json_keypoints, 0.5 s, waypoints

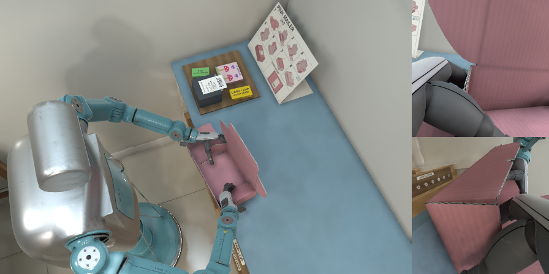R 520 -121 38, 62 9 -78, -15 99 0, 82, tips 16 2 126, 20 99 126, 4 99 126. L 536 88 23, 29 -80 -52, -95 -16 -28, 96, tips 25 11 122, 21 -97 126, 4 -106 126. Base. Camera 329 -442 1354, 11 43 -90, 94 -33 -4
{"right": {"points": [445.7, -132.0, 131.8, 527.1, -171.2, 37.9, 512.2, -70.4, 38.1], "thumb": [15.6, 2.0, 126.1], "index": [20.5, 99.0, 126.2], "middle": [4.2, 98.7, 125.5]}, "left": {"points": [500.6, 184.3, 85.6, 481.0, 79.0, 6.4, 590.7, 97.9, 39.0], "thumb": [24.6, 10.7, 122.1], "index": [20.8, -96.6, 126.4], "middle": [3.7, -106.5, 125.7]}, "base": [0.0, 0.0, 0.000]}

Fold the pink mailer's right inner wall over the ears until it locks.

{"right": {"points": [451.9, -133.8, 127.1, 530.3, -172.0, 31.1, 515.9, -74.5, 31.0], "thumb": [15.6, 4.0, 126.1], "index": [20.5, 96.3, 127.1], "middle": [4.2, 98.4, 125.6]}, "left": {"points": [498.3, 182.6, 80.6, 486.5, 79.7, 1.4, 582.7, 95.8, 32.0], "thumb": [13.3, 7.1, 122.2], "index": [21.1, -93.1, 127.1], "middle": [3.7, -106.7, 125.7]}}
